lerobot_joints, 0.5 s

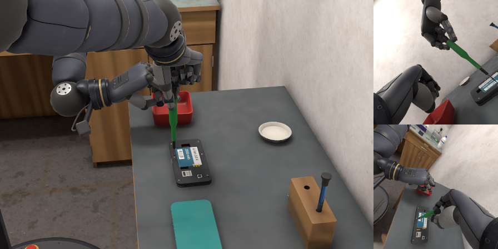R joints 70 49 -102 110 79 -33 -23, 427 -96 1026, 4 0 -100, 16 99 1, 1, tips 15 37 124, 16 61 125, 7 45 63, -10 43 56, -22 42 51. L joints 13 10 -85 77 -82 -93 103, 419 21 961, 83 26 -49, -51 2 -86, 0, tips 21 -44 81, 17 -48 124, 6 -44 74, -10 -40 66, -23 -38 60. Torso joints 921. Base. Camera 509 -868 1489, -6 83 -56, 100 7 -1
{"right_j1.pos": 69.6, "right_j2.pos": 48.6, "right_j3.pos": -102.3, "right_j4.pos": 109.6, "right_j5.pos": 79.4, "right_j6.pos": -32.9, "right_j7.pos": -23.2, "right_grip.pos": 1, "right_thumb_x.pos": 15.3, "right_thumb_y.pos": 36.6, "right_thumb_z.pos": 124.3, "right_index_x.pos": 15.7, "right_index_y.pos": 61.2, "right_index_z.pos": 124.8, "right_middle_x.pos": 6.7, "right_middle_y.pos": 44.7, "right_middle_z.pos": 63.1, "right_ring_x.pos": -9.8, "right_ring_y.pos": 43.1, "right_ring_z.pos": 56.1, "right_little_x.pos": -21.8, "right_little_y.pos": 41.5, "right_little_z.pos": 50.9, "left_j1.pos": 12.8, "left_j2.pos": 10.2, "left_j3.pos": -85.2, "left_j4.pos": 76.8, "left_j5.pos": -81.7, "left_j6.pos": -93.4, "left_j7.pos": 102.8, "left_grip.pos": 0, "left_thumb_x.pos": 21.1, "left_thumb_y.pos": -44.0, "left_thumb_z.pos": 80.6, "left_index_x.pos": 17.2, "left_index_y.pos": -47.9, "left_index_z.pos": 124.4, "left_middle_x.pos": 6.1, "left_middle_y.pos": -43.7, "left_middle_z.pos": 74.1, "left_ring_x.pos": -10.2, "left_ring_y.pos": -40.4, "left_ring_z.pos": 66.4, "left_little_x.pos": -22.6, "left_little_y.pos": -38.3, "left_little_z.pos": 60.1, "t1.pos": 921.3, "forward.pos": 0.0, "left.pos": 0.0, "turn_left.pos": 0.0}

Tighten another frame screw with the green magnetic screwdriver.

{"right_j1.pos": 71.2, "right_j2.pos": 37.0, "right_j3.pos": -98.8, "right_j4.pos": 90.6, "right_j5.pos": 114.6, "right_j6.pos": -61.5, "right_j7.pos": -88.7, "right_grip.pos": 0, "right_thumb_x.pos": 18.5, "right_thumb_y.pos": 55.6, "right_thumb_z.pos": 117.2, "right_index_x.pos": 18.5, "right_index_y.pos": 43.9, "right_index_z.pos": 118.6, "right_middle_x.pos": 6.7, "right_middle_y.pos": 44.8, "right_middle_z.pos": 63.1, "right_ring_x.pos": -10.0, "right_ring_y.pos": 42.4, "right_ring_z.pos": 55.7, "right_little_x.pos": -21.2, "right_little_y.pos": 40.8, "right_little_z.pos": 51.5, "left_j1.pos": 12.8, "left_j2.pos": 10.4, "left_j3.pos": -85.1, "left_j4.pos": 77.3, "left_j5.pos": -81.6, "left_j6.pos": -93.4, "left_j7.pos": 102.5, "left_grip.pos": 0, "left_thumb_x.pos": 21.1, "left_thumb_y.pos": -43.9, "left_thumb_z.pos": 80.6, "left_index_x.pos": 16.8, "left_index_y.pos": -47.8, "left_index_z.pos": 125.0, "left_middle_x.pos": 5.9, "left_middle_y.pos": -43.9, "left_middle_z.pos": 74.8, "left_ring_x.pos": -9.9, "left_ring_y.pos": -40.3, "left_ring_z.pos": 66.1, "left_little_x.pos": -22.6, "left_little_y.pos": -38.4, "left_little_z.pos": 60.0, "t1.pos": 919.5, "forward.pos": 0.2, "left.pos": -0.1, "turn_left.pos": 0.0}
